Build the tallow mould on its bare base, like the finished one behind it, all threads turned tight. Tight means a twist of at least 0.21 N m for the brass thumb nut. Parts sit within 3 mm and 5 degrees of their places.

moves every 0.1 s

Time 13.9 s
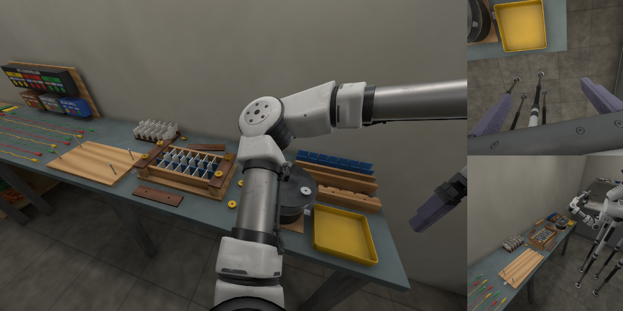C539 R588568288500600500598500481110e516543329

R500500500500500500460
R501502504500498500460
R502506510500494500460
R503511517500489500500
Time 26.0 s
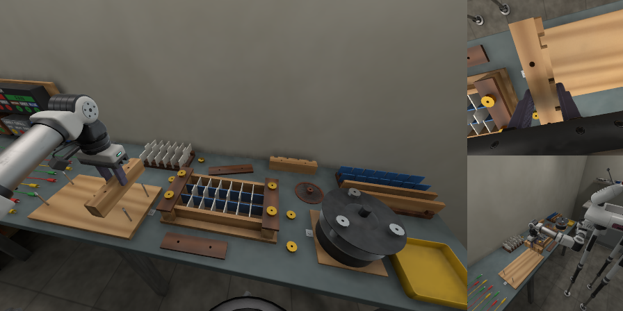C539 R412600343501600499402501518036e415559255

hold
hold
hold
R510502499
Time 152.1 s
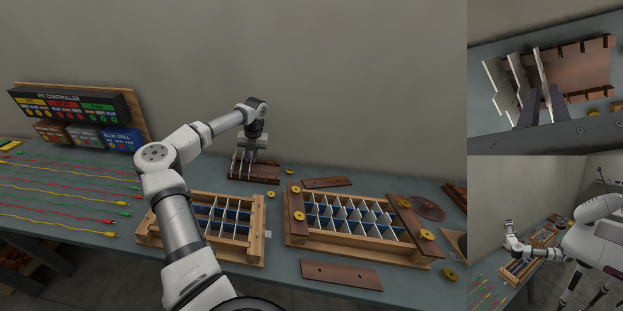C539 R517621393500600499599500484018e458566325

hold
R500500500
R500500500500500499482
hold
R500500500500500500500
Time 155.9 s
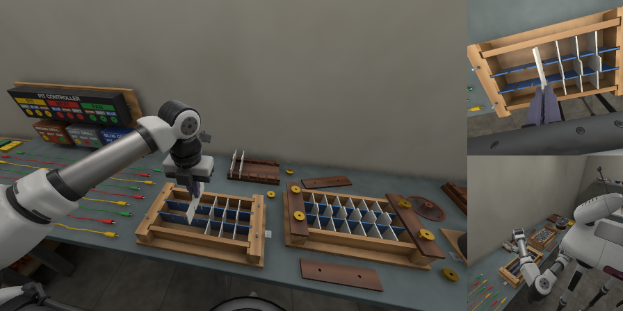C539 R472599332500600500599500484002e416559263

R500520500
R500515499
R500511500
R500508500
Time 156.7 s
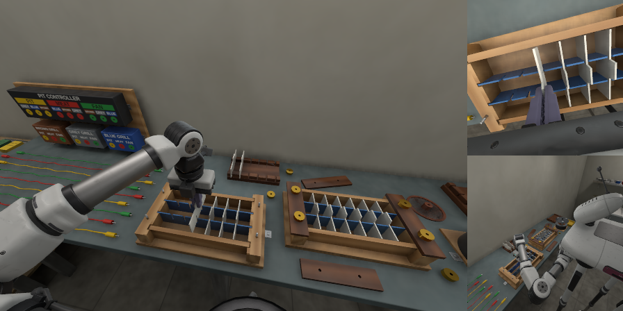C539 R472611332500600500599500483002e415565263

R500512500
R500512500
R500513500
R500514500
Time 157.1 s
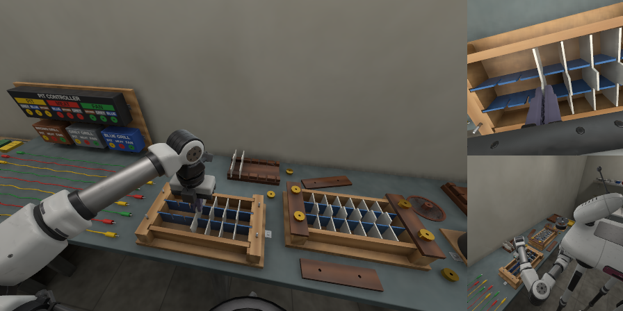C539 R472617332500600500599500484002e415567263

R500515500
R500509500
hold
R499501500
hold
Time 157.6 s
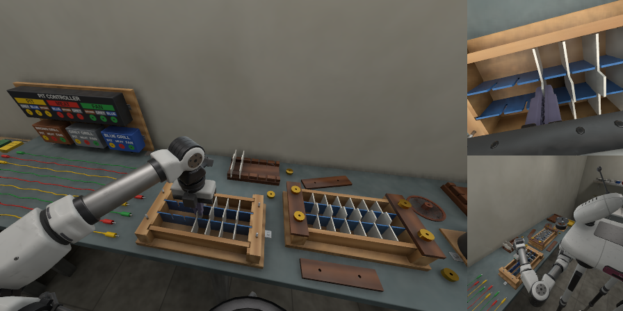C539 R472620332500600500599500484002e414569263

R500501500500500500516
R500501500
hold
hold
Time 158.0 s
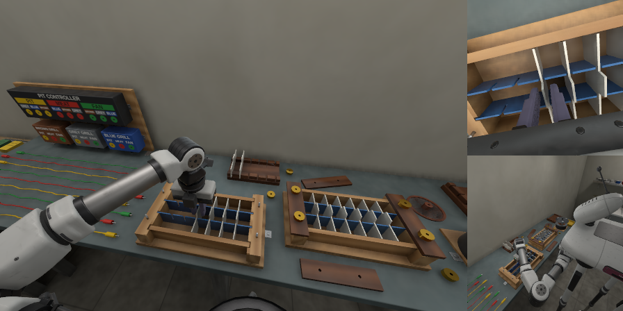C539 R472621332500600500599500484018e414569263

hold
hold
R500490500
R500478500
R501467503
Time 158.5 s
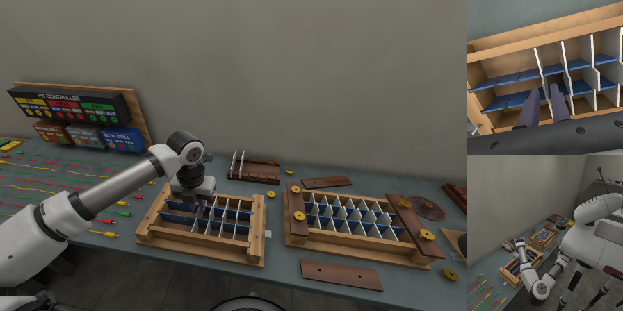C539 R472615332500600500599500484018e415567263

R505464508
R513474523
R522488537e515485544
R527498546e519489551
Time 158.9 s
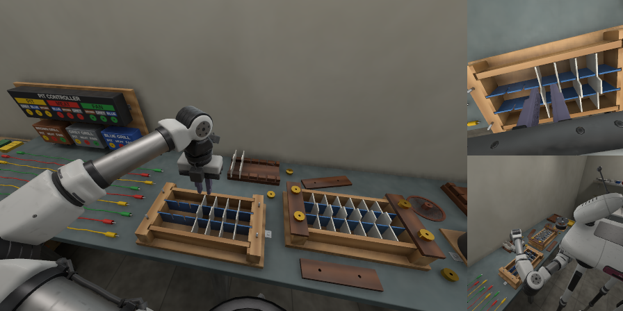C539 R479606343500600500599500483018e418561274

R527502547
R527503547
R527503548
R527503548
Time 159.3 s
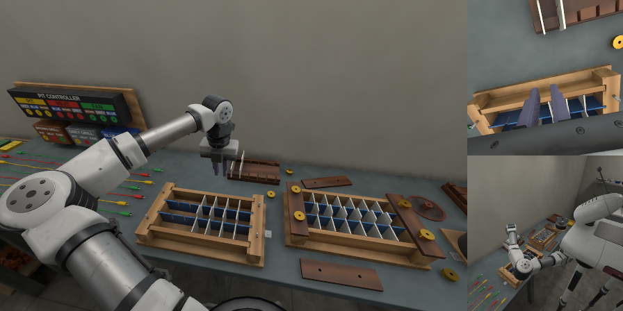C539 R490607362500600499599500483018e428559294

R527503548
R528503548
R527503548
R525502545
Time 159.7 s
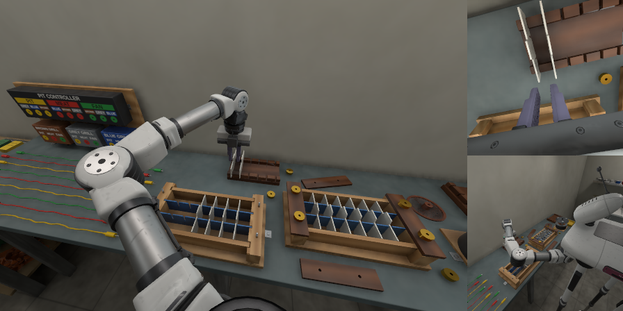C539 R501608382500600499599499483018e442559312

R522502540
R518502532
R512502523
R506502512
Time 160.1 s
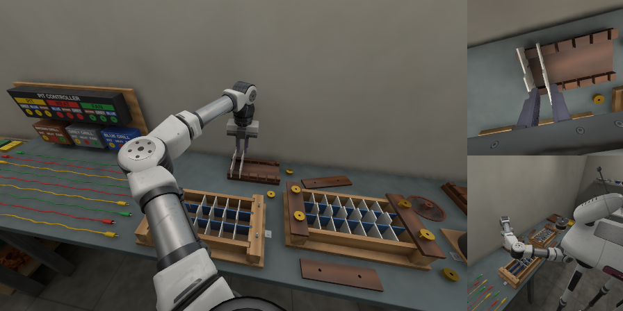C539 R508608394500600499599499483018e455560322

hold
hold
hold
R500509500
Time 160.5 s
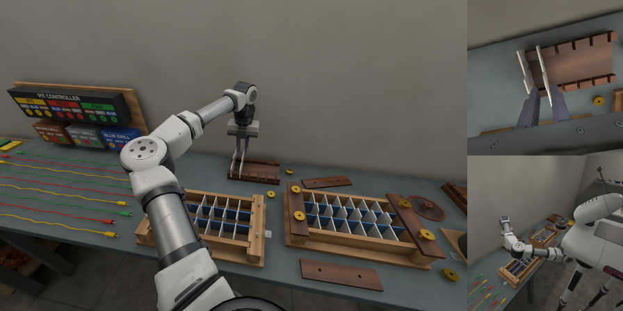C539 R508609394500600499599499483018e455560322

R500518500
R500522500
R500520500
R500518500
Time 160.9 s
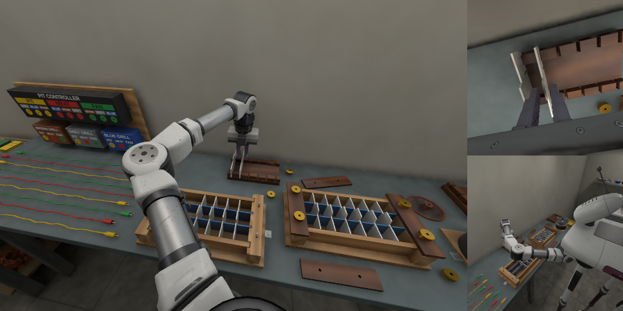C539 R508616394500600499599499484018e455564323

R499516500
R499511500
R500504500
hold
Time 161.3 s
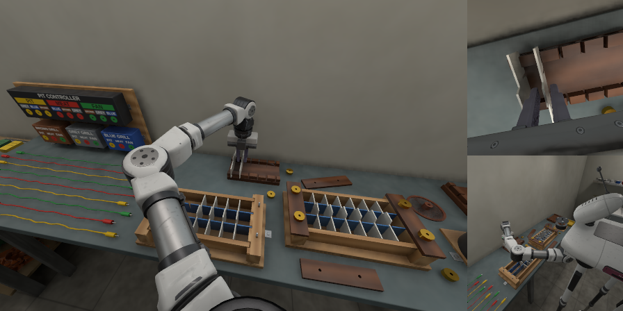C539 R508621394500600499599499484018e454566323

hold
hold
R500500500500500500482
hold
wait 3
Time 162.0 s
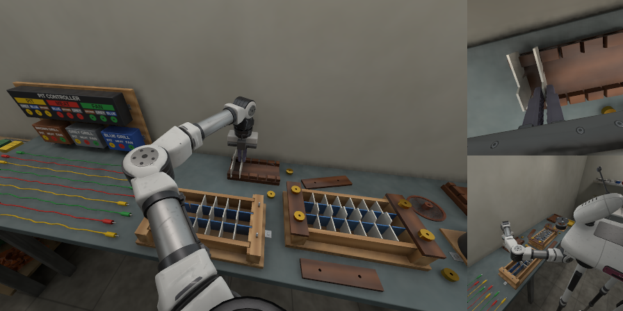C539 R508621394500600499599499484003e454566323

hold
hold
hold
R500490500
R500478500
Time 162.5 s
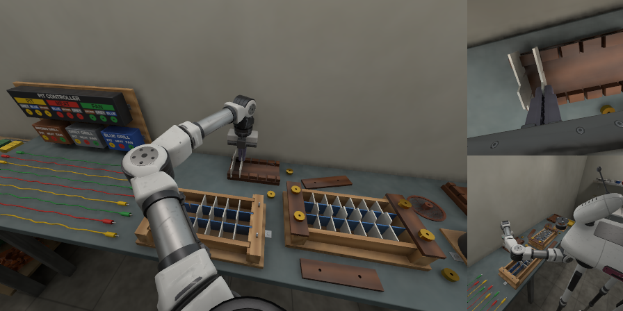C539 R508620394500600499599499484002e454566322

R500465500
R499458499
R496452495
R491454487
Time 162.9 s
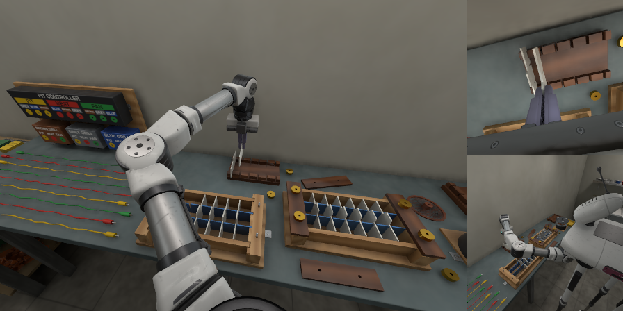C539 R507603393500600499599499483002e455558321

R480469474
R471487462
R467498457
R466502455
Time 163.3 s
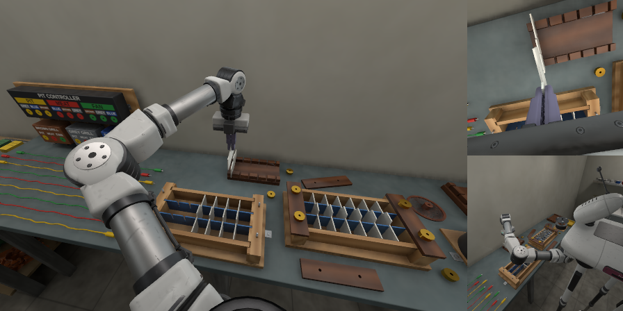C539 R496595377500600500599500483002e443553310

R466503455
R466503454
R467503454
R467503455e472501452
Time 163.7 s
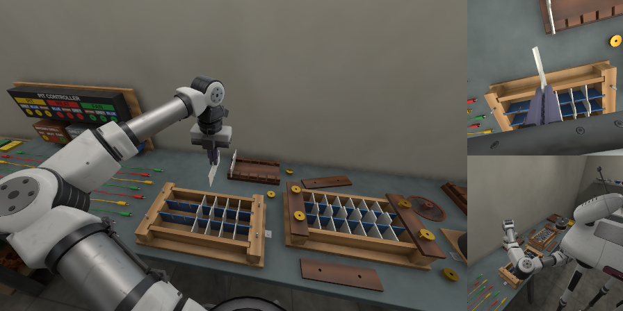C539 R483595361500600500599500484002e428555292

R466502455e475502450
R466502455
R468502458
R471502462
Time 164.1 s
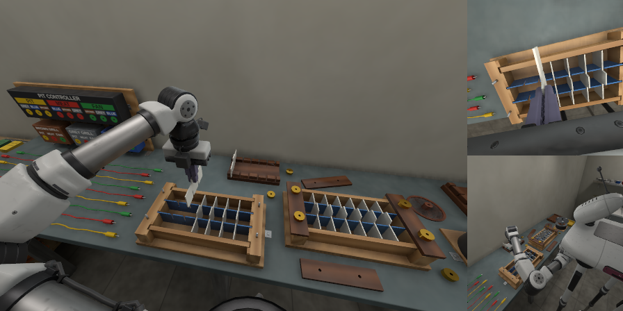C539 R470596343500600501599500484002e419557271

R478502470
R484501479
R492501489
hold
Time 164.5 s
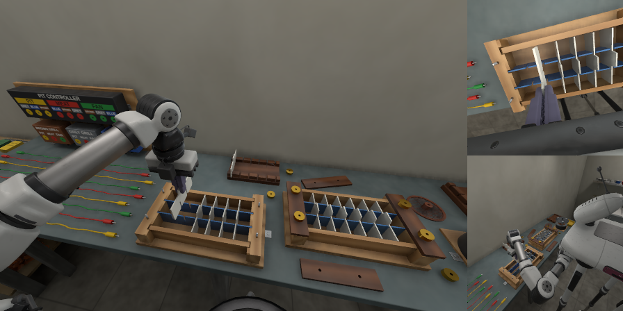C539 R462596333500600500599500483002e416560260

hold
hold
R500510500
R500520500
R500524500
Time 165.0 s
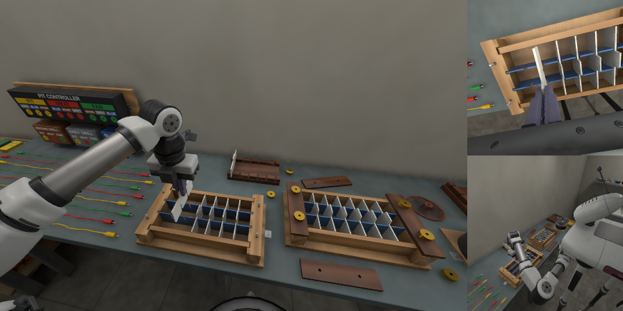C539 R462600333500600500599500484002e415562260

R500520500
R499515500
R500511500
R500508500
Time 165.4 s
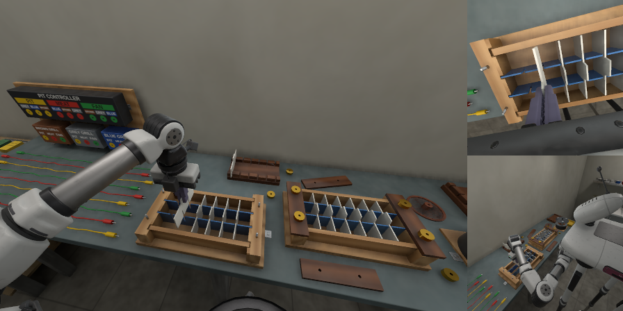C539 R462607333500600500599500484002e414566259

R500507500
R500509500
R500512500
R500513500
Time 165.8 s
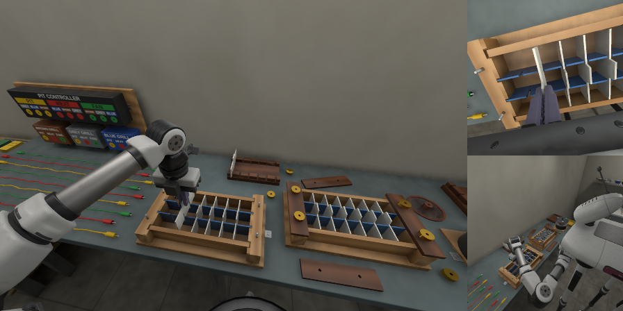C539 R462611333500600500599500484002e414568259

R500512500
R500512500
R500513500
R500514500
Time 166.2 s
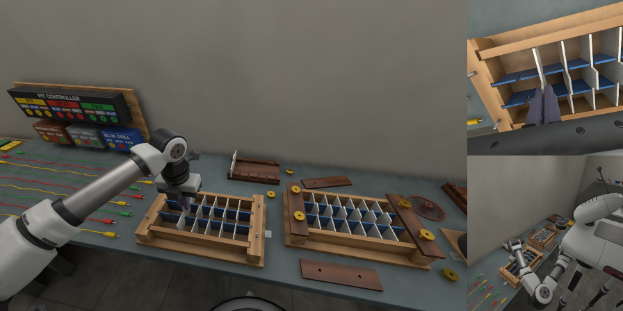C539 R462616333500600500599500484002e414570259

R500515500
R500510500
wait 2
R500501500500500500516
hold
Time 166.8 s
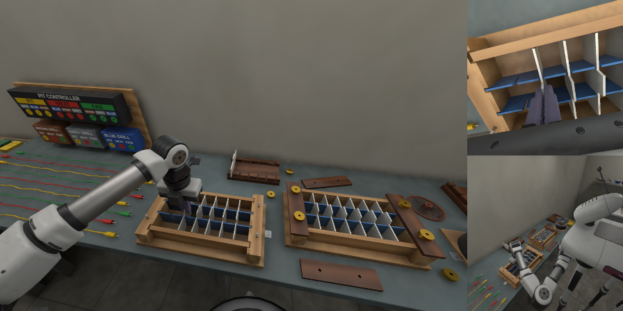C539 R462620333500600500599500484002e413572259

hold
hold
hold
hold
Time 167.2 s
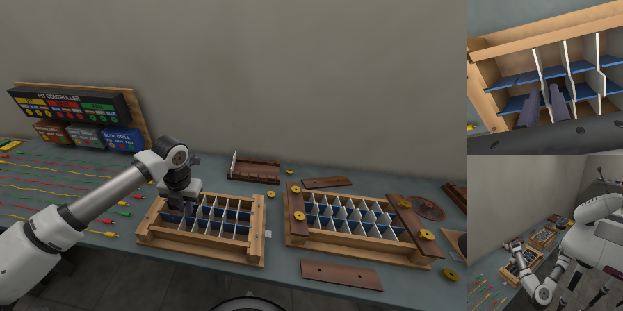C539 R462621333500600500599500484018e413572259

hold
hold
hold
R500490500
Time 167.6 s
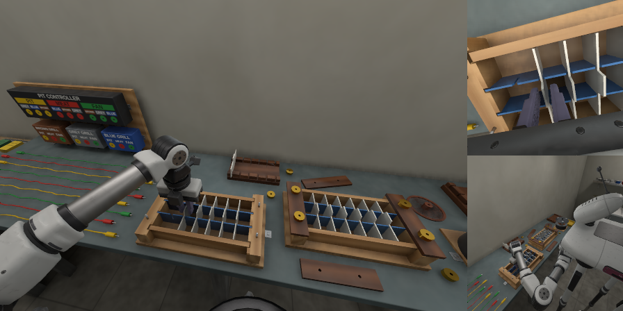C539 R462620333500600500599500484018e413572259

R500478501
R502467503
R505464508
R513474522
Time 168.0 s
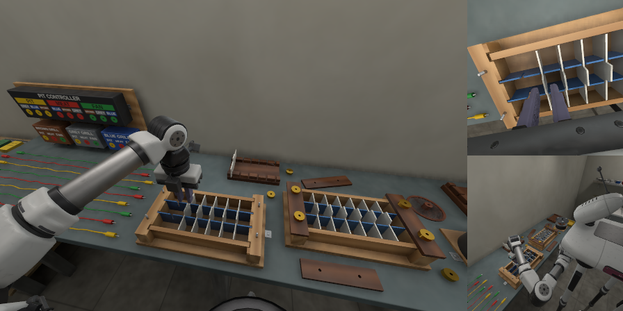C539 R464607336500600500599500484018e414566261

R522488537
R527499546
R528502548e519492552
R528502547e522494550
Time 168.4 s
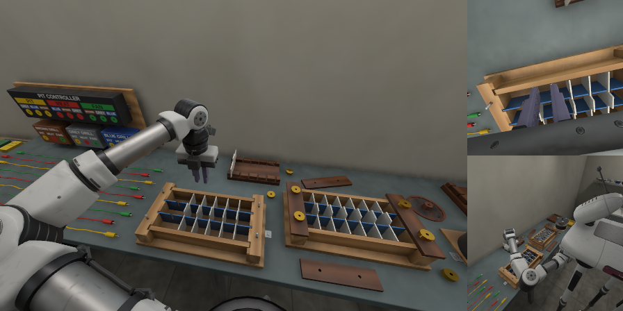C539 R475606354500600499599500483018e421562281

R528502547e525497549
R528504548e527498546
R528503548
R528503547
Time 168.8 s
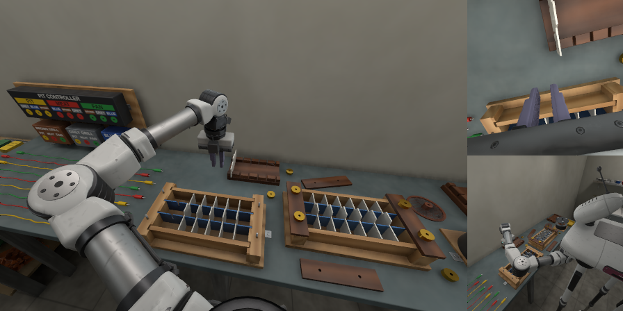C539 R487607374501600499599499483018e432561301

R527502547
R525502545
R523502541
R518502531
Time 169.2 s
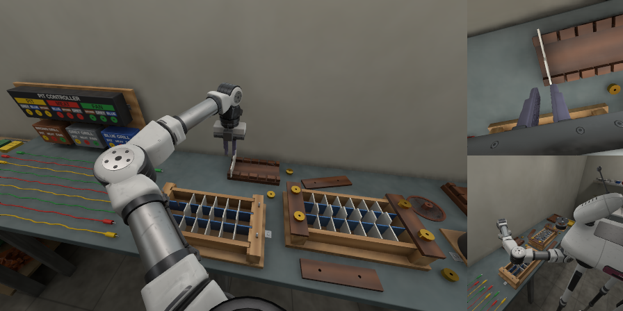C539 R497608391501600498599499484018e447561316

R512502522
R506501512
hold
hold
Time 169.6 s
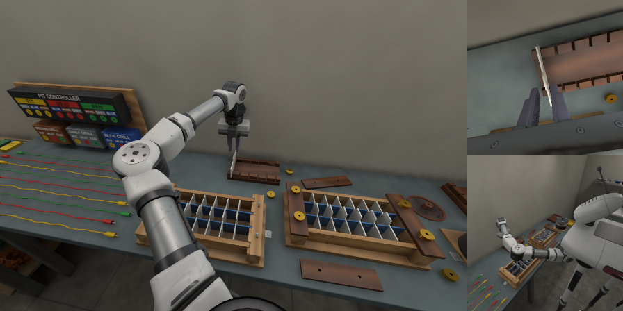C539 R500609396500600499599499484018e452562321

hold
hold
R500509500
R499518500
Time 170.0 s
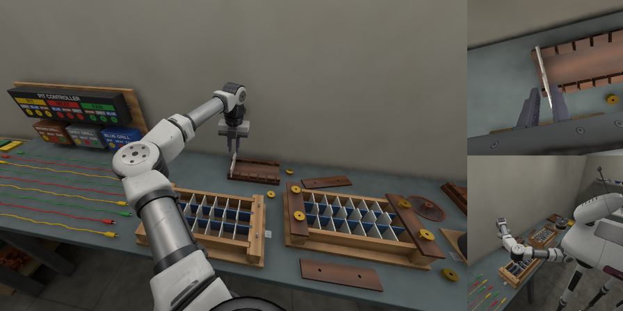C539 R499611396500600499599500483018e452562321

R499523500
R500521500
R500518500
R500516500
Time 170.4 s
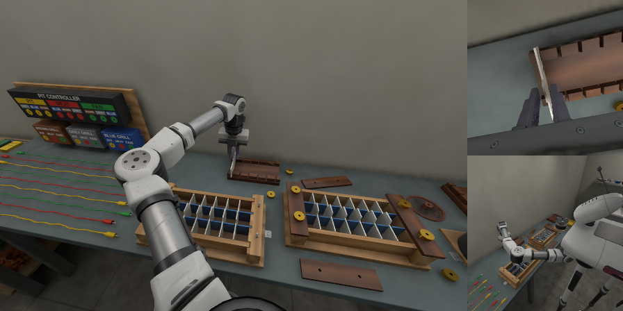C539 R499619396500600499599499484018e451567321

R500510500
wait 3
R500500500500500500482
hold
hold
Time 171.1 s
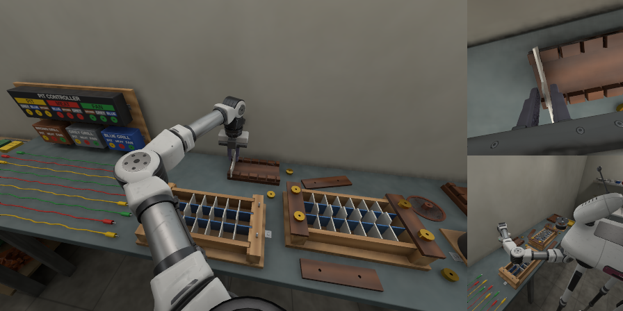C539 R499621396500600499599499484018e450568321

hold
hold
hold
hold
hold
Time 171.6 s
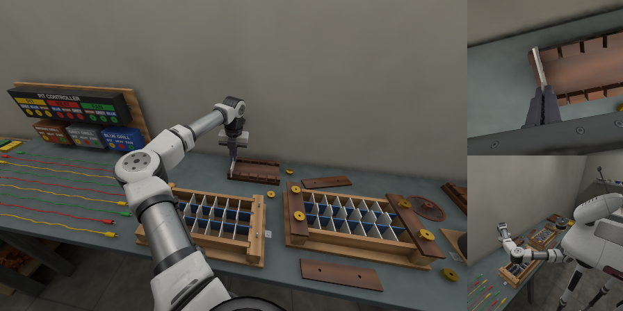C539 R499621396500600499599499484002e450568321

R500490500
R500478500
R500464500
R499457499
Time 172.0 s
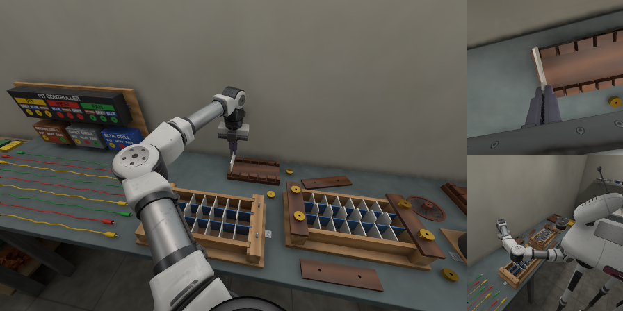C539 R499613396501600499599499484002e451564320

R495453494
R490455487
R480469474
R472487462
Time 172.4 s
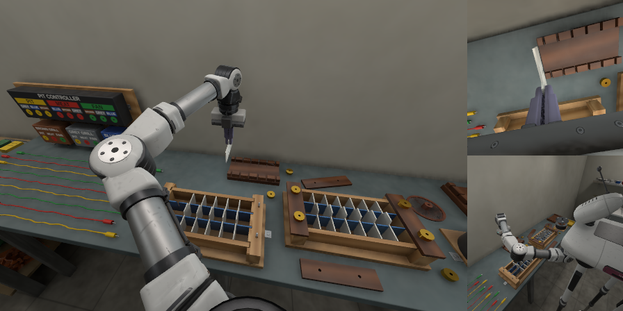C539 R493595388500600500599500483002e448555316

R466499456
R465502455
R465503455
R466502455
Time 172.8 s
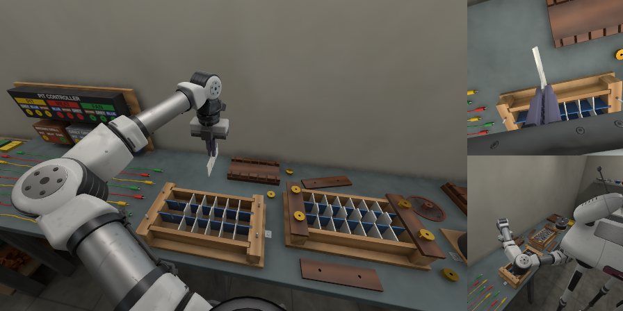C539 R479595370500600500599500484002e432556299

R466502455
R465503455
R465503455
R466503455
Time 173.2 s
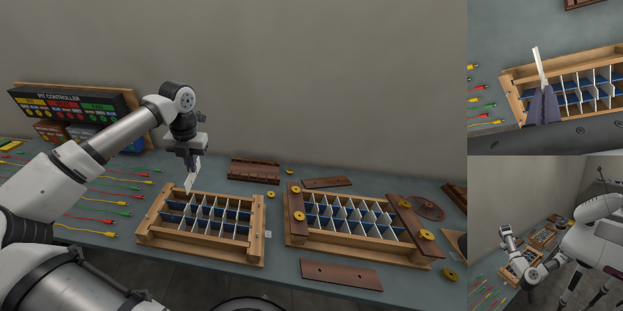C539 R465596351500600500599500484002e421558279

R468502458e485498447
R471502462e491489448
R477501470e495492460
R484501479e496501472
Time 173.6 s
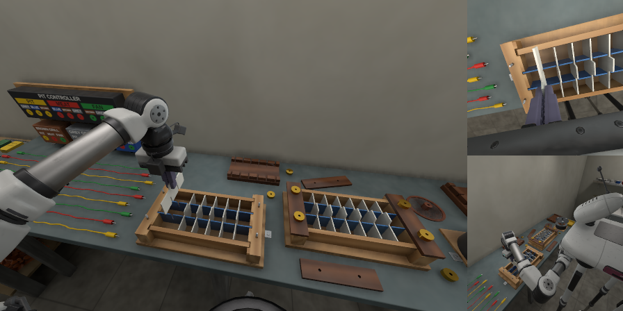C539 R455597338500600500599500484002e416557259

R491501490
hold
hold
hold
R500510500
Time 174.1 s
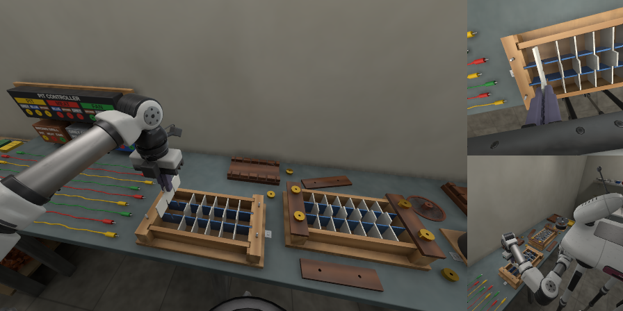C539 R452597335500600500599500484002e416557255

R500520500
R500524500
R500520500
R500515500
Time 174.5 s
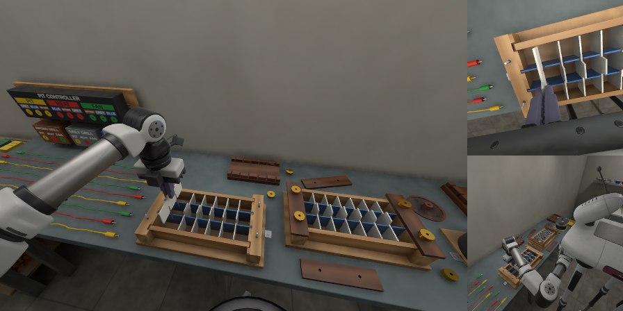C539 R452604335500600500599500484002e415561255

R500511500
R500508500
R500507500
R500509500
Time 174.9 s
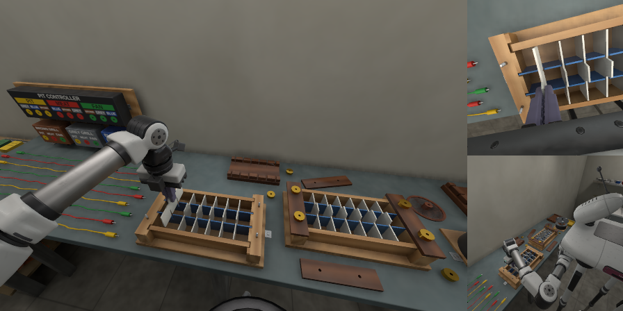C539 R453609335500600500599500484002e414564255

R500511500
R500513500
R500513500
R500512500
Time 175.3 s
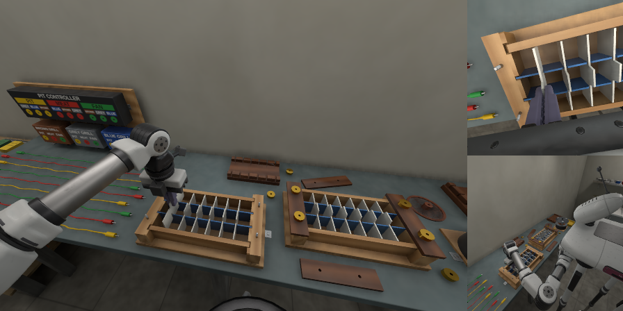C539 R453613335500600500599500484002e414566255

R500512500
R500514500
R500515500
R500510500
